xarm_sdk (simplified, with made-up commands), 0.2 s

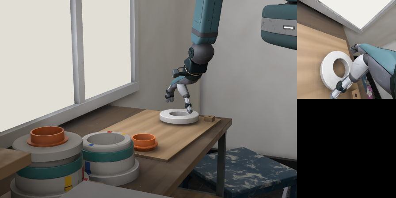R 250 -535 54, 1 -2 -100, 31 -95 2, 96, tips 15 -33 110, 21 126 111, 4 127 112. Base. Camera 471 835 404, -8 -97 -22, -100 8 0
arm.set_servo_cartesian([249.6, -535.5, 53.8, 178.9, 0.0, 18.0])
arm.set_gripper_position(850)
arm.move_thumb(15.1, -32.6, 109.8)
arm.move_index(21.3, 125.8, 110.6)
arm.move_middle(4.0, 126.6, 111.6)
base.move(0.0, 0.0, 0.0)

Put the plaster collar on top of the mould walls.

arm.set_servo_cartesian([249.0, -535.2, 50.8, 178.7, -0.1, 18.2])
arm.move_thumb(15.0, -32.9, 109.7)
arm.move_index(21.4, 126.2, 110.2)
arm.move_middle(4.0, 127.2, 111.3)
